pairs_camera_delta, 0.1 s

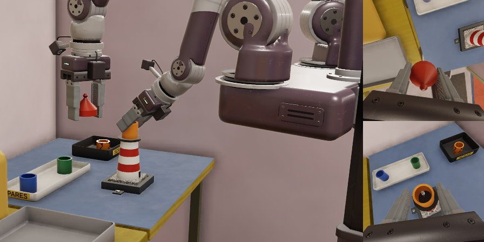R -130 6 1344, -65 56 51, 52 -16 84, 55. L -206 -17 1127, -6 97 22, 70 -12 71, 50. Base. Camera 467, 5 -98 -21

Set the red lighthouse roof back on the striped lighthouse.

R: position x=+3 y=-4 z=-2 rotation rx=-0.1 ry=+0.0 rz=+0.0 | L: position x=+0 y=+0 z=+0 grip=-10
